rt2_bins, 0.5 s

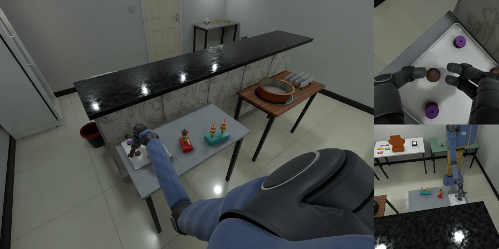R 926 -237 48, 38 14 -91, 60 -79 13, 40, tips 0 -32 159, 15 30 160, -15 30 160. Base. Head -38 42. Camera 123 -56 955, 58 -46 -67, -62 -78 0

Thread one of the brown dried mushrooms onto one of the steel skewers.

0 125 128 103 128 128 128 188 128 128 128 128 128 128 128 128 128 128 128 128 128 128
